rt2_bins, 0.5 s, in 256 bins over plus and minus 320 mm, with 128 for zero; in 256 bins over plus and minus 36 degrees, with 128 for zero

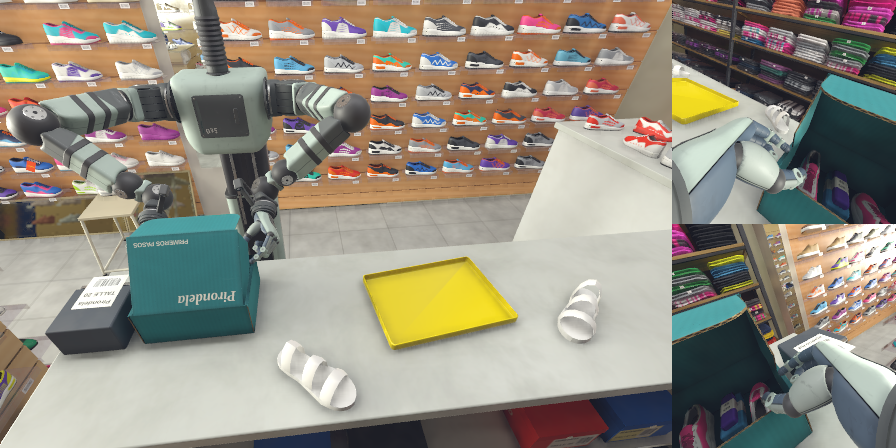R 559 -103 99, 68 62 -40, 67 -74 -2, 17, tips 13 19 104, 12 62 106, 6 36 62, -8 34 55. L 557 93 102, 69 -60 -40, -65 -76 1, 16, tips 13 -19 104, 13 -60 105, 6 -36 62, -8 -34 55. Base. Camera 1114 237 586, -80 8 -59, 11 99 -1

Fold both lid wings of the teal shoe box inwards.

0 114 123 132 128 128 136 204 128 128 128 128 127 128 128 128 128 128 128 128 114 132 132 126 129 118 204 128 128 128 128 128 128 128 128 128 128 128 128 128 128 128
